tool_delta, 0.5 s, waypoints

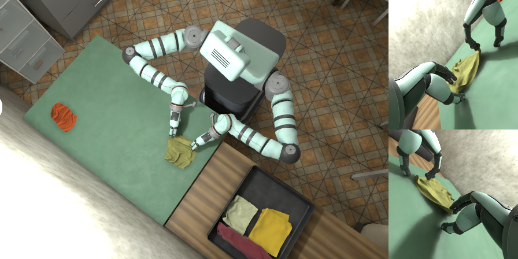R -107 1221 300, -10 93 -37, -24 -38 -89, 34, tips 13 16 104, 17 63 105, 3 62 105. L -1 1221 229, -31 93 -22, 76 37 54, 34, tips 13 -16 104, 18 -63 105, 3 -63 105. Base. Camera 1245, -1 97 25, 100 1 0

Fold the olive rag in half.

R501499499500500500499t500501500i500501500m500500500 L500501498500500500501t500501500i500499500m500500499 B500500500
